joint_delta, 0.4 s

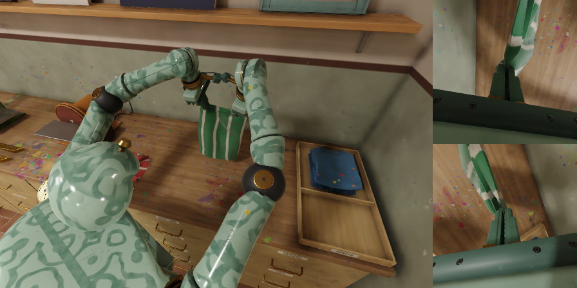R joints 130 4 -83 45 -114 108 -90, 656 -14 319, 34 28 -90, 91 13 39, 3. L joints 135 22 -88 72 135 -118 14, 618 125 318, 41 -3 -91, -89 -25 -39, 4. Torso joints 217. Base. Camera 119 -319 738, 57 45 -68, 61 -79 -1

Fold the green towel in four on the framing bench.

R469455522414478367506498 L459496516485322579450496 B500500500
